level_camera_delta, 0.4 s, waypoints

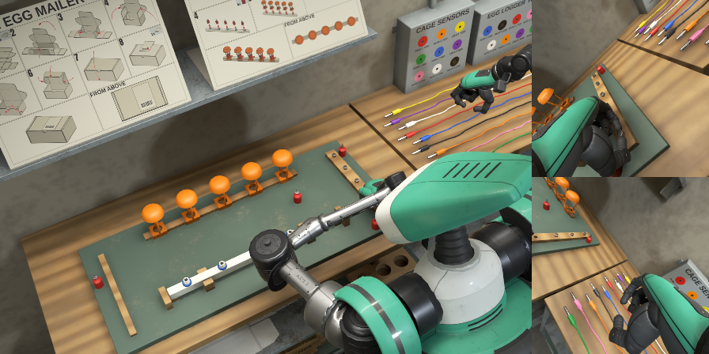R 447 1124 1309, -1 100 0, -80 -1 60, 10, tips 17 30 106, 18 65 108, 6 44 74, -10 40 66, -21 39 60. L 193 1276 1105, -1 100 0, 33 1 -94, 3, tips 17 -33 106, 18 -58 108, 7 -43 74, -10 -40 66, -21 -39 60. Base. Camera 1306, -6 71 70, 100 9 0

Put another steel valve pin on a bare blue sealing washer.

R500500500500500500501t500500500i501499500m500500500r500500499l500500500 L500495500500500500497t501494498i501505498m500500495r500500495l501499495
